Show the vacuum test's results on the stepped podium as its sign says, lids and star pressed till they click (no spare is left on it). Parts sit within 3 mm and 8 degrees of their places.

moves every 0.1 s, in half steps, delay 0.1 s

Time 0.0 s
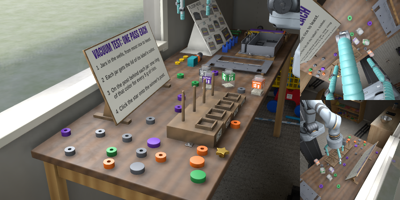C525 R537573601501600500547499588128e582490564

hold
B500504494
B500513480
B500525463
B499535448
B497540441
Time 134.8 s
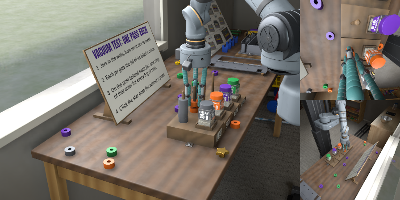C525 R534634527500600500594500533029e549512495

hold
hold
R500500500
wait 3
R500500500500500500514
hold
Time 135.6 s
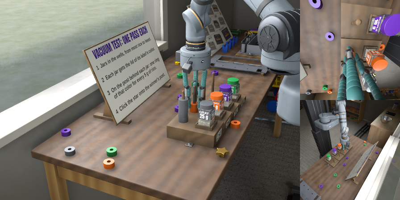C525 R534635527500600500594500533029e549513495

hold
hold
hold
hold
R500494500
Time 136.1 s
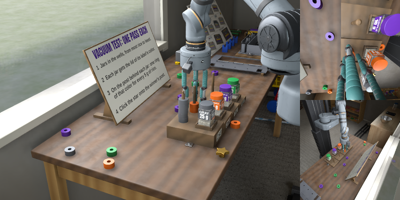C525 R534635527500600500594500533043e549513495

R501478502
R501454502
R499426498
R496406495
R490398489
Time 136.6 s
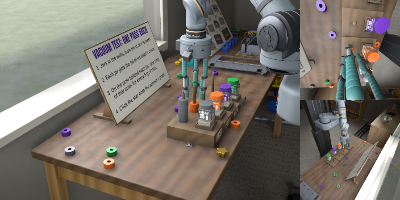C525 R534622527500600500594500533043e551507491

R482400480
R467410469
R453432456
R438472441
R428506432
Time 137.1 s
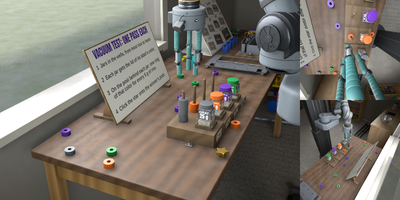C525 R526600519500600501594500533043e553494478

R427532431
R431544433
R431546433
R431546433e458534471
R429546434e457538470
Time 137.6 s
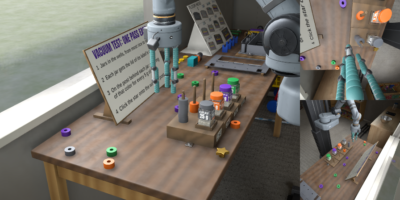C525 R506609501501600500594499533043e542498470

R431546433
R431546433
R431546433
R431546433
R431548435
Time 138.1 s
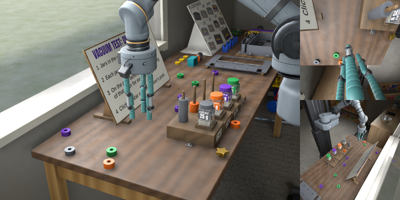C525 R488622483501600500594499533043e529509462

R430550436
R430550438
R432550437
R441548446
R458538463
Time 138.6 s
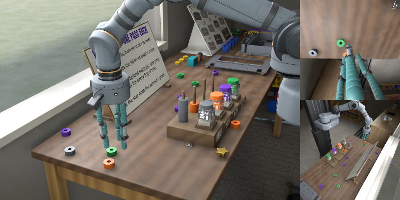C525 R469636465501600501594499533043e515524453

R477526480
R490510494
hold
hold
hold
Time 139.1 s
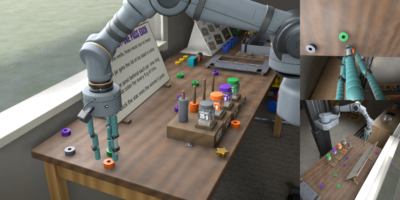C525 R465640461500600501594500533043e511530451

R501510502
R501520502498500501500
R501526502
R500526500
R500524500
